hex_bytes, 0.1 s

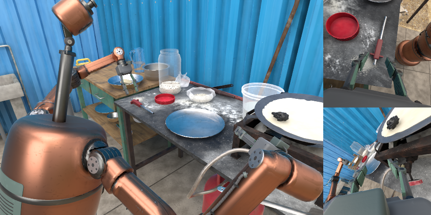R 286 420 600, 2 25 97, 83 53 -16, 77. L -222 513 1332, 32 85 -43, -81 0 -59, 63. Camera 1403, -2 44 90, 100 4 0

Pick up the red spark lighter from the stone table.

7698CA76C80D85B80770C8008008008008008008B7
